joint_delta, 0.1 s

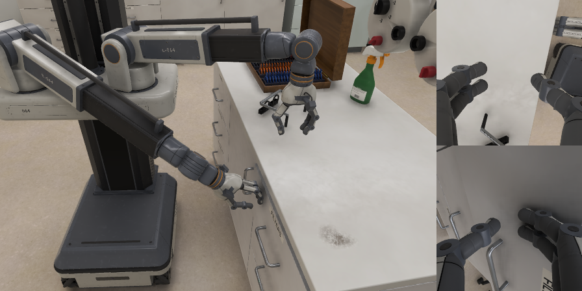R joints -58 71 248 45 -39 -65, 368 548 119, -6 74 -67, -6 67 74, 20, tips 0 -19 145, 12 18 146, -12 18 147. L joints 63 99 127 -1 -98 34, 296 656 340, 0 1 -100, 13 -99 -2, 52, tips 0 35 145, 12 -34 146, -12 -34 146. Torso joints 535. Camera 1063 402 859, -80 4 -60, 4 100 1

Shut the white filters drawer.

R497502505495501508502t500499500i500503501m500500500 L500500500500500500501t500500500i500500500m500500500
